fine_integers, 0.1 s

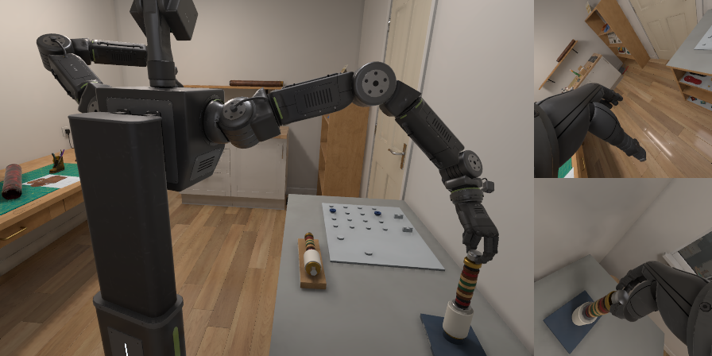R 154 -759 253, 0 0 -100, -91 -42 0, 24, tips 13 21 104, 20 57 106, 5 58 105, -8 36 47, -18 35 42. L 443 264 513, 0 0 -100, -100 0 0, 81, tips 13 10 103, 18 -89 104, 3 -89 105, -11 -90 102, -24 -88 86. Base. Camera -583 -546 626, 88 36 -31, 38 -92 2
15407,-75880,25287,26429,-16980,-38,2414,1295,2060,10435,1994,5676,10557,491,5791,10542,-827,3591,4681,-1839,3540,4248,44311,26367,51325,22226,-22198,-26,8060,1261,1031,10331,1775,-8900,10427,338,-8949,10526,-1056,-9013,10209,-2367,-8785,8576,0,0,0

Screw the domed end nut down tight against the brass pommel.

15429,-75846,25400,30382,-7983,-48,2796,1296,1853,10437,1964,5794,10557,507,6001,10538,-837,3589,4692,-1784,3457,4309,44311,26405,51316,22214,-22189,-28,8060,1260,1028,10332,1775,-8898,10428,338,-8947,10526,-1057,-9014,10208,-2368,-8784,8577,6,-1,-1
